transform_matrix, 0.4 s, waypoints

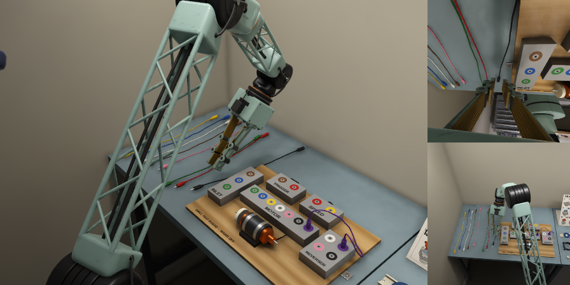R 351 -562 84, 11 64 -76, -99 17 0, 24. Camera -551 133 897, 67 -51 -55, -62 -78 -4
matrix: -0.130 -0.986 0.107 0.351 -0.754 0.168 0.635 -0.562 -0.644 0.002 -0.765 0.084; gripper: 0.024

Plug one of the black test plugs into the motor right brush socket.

matrix: -0.097 -0.983 0.159 0.359 -0.568 0.186 0.802 -0.513 -0.817 -0.012 -0.576 0.044
